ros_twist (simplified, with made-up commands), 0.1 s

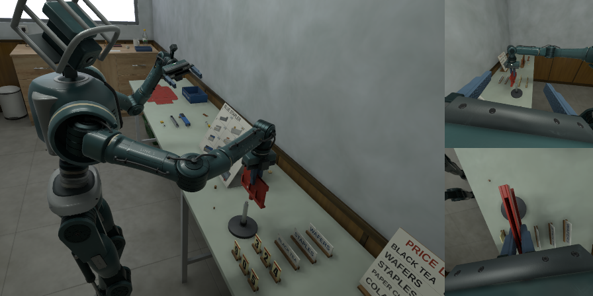R 580 -301 1049, 1 2 -100, 100 0 1, 11. L 443 97 1312, 19 -96 -18, -96 -15 -25, 110. Base. Camera 90 -999 1658, 38 78 -50, 91 -40 7

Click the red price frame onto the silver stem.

right_twist: {linear: {x: -0.021, y: -0.001, z: -0.004}, angular: {x: 0.00, y: 0.00, z: 0.00}}
right_gripper: {position: 0.000}
left_twist: {linear: {x: 0.000, y: 0.000, z: 0.000}, angular: {x: 0.00, y: 0.00, z: 0.00}}
left_gripper: {position: 0.110}
cmd_vel: {linear: {x: 0.000, y: 0.000}, angular: {z: 0.00}}
